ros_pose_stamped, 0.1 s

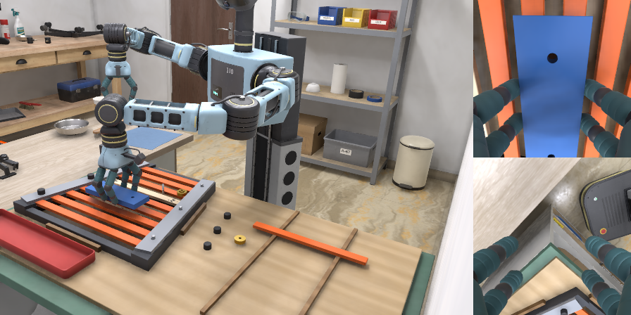R 400 -241 198, 0 0 -100, -94 34 0, 60, tips 19 -38 131, 19 38 131, -19 37 131, -19 -38 131. L 579 213 78, -1 0 -100, 90 43 -1, 50, tips 19 33 130, 19 -33 131, -19 -33 131, -19 33 131. Base. Camera 903 1178 587, -54 -75 -38, -82 57 4
right_pose: {position: {x: 0.4005, y: -0.2407, z: 0.1980}, orientation: {x: -0.574, y: 0.819, z: 0.000, w: 0.001}}
right_gripper: {position: 0.0599}
right_thumb: {thumb_x: 0.0188, thumb_y: -0.0382, thumb_z: 0.1315}
right_index: {index_x: 0.0186, index_y: 0.0378, index_z: 0.1309}
right_middle: {middle_x: -0.0186, middle_y: 0.0374, middle_z: 0.1314}
right_ring: {ring_x: -0.0186, ring_y: -0.0377, ring_z: 0.1313}
left_pose: {position: {x: 0.5793, y: 0.2129, z: 0.0781}, orientation: {x: -0.536, y: -0.844, z: 0.002, w: 0.005}}
left_gripper: {position: 0.0498}
left_thumb: {thumb_x: 0.0188, thumb_y: 0.0328, thumb_z: 0.1303}
left_index: {index_x: 0.0186, index_y: -0.0332, index_z: 0.1308}
left_middle: {middle_x: -0.0186, middle_y: -0.0333, middle_z: 0.1309}
left_ring: {ring_x: -0.0186, ring_y: 0.0328, ring_z: 0.1308}
base: {forward: 0.0000, left: 0.0000, turn_left: 0.000}

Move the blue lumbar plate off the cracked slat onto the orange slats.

right_pose: {position: {x: 0.4001, y: -0.2407, z: 0.1981}, orientation: {x: -0.575, y: 0.818, z: 0.000, w: 0.001}}
right_thumb: {thumb_x: 0.0188, thumb_y: -0.0384, thumb_z: 0.1315}
right_index: {index_x: 0.0186, index_y: 0.0376, index_z: 0.1316}
right_middle: {middle_x: -0.0186, middle_y: 0.0378, middle_z: 0.1314}
right_ring: {ring_x: -0.0186, ring_y: -0.0380, ring_z: 0.1313}
left_pose: {position: {x: 0.5803, y: 0.2137, z: 0.0765}, orientation: {x: -0.536, y: -0.844, z: -0.002, w: 0.002}}
left_gripper: {position: 0.0351}
left_thumb: {thumb_x: 0.0187, thumb_y: 0.0134, thumb_z: 0.1259}
left_index: {index_x: 0.0186, index_y: -0.0031, index_z: 0.1221}
left_middle: {middle_x: -0.0186, middle_y: -0.0033, middle_z: 0.1221}
left_ring: {ring_x: -0.0186, ring_y: 0.0039, ring_z: 0.1221}
base: {forward: 0.0002, left: -0.0001, turn_left: 0.000}
